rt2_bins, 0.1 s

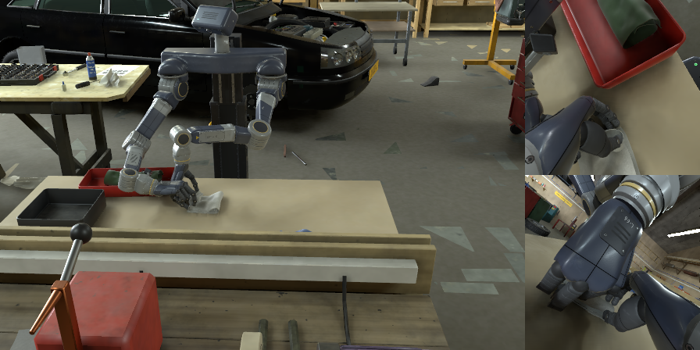R 569 -72 848, 0 59 -81, 0 81 59, 14, tips 15 32 125, 24 61 125, 6 61 125, -10 40 66, -21 39 59. L 465 -81 848, -15 57 -81, -19 79 59, 14, tips 15 -32 125, 24 -61 125, 6 -62 125, -10 -40 66, -21 -39 60. Base. Camera 2213 287 1744, -90 -5 -43, -5 100 -1

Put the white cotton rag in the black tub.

0 128 126 128 128 128 128 217 128 128 128 128 128 128 128 128 128 128 128 128 128 128 128 128 126 128 128 128 128 217 128 128 128 128 128 128 128 128 128 128 128 128 128 128 128 128 128 128
